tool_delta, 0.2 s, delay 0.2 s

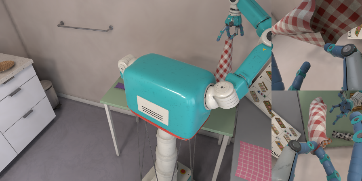R 484 538 1092, 0 100 -1, -27 1 96, 0, tips 0 -8 121, 75 0 122, 0 3 119, -75 0 122. L 391 849 1133, 87 -49 -9, 35 72 -60, 39, tips 0 26 124, 96 0 108, 0 -26 123, -91 0 113. Base. Camera 1095, -6 62 78, 100 9 0

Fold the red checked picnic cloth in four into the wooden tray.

R500500500t500527476i501500500m500467465r500500500 L499504523i500500500m500500500r497500497
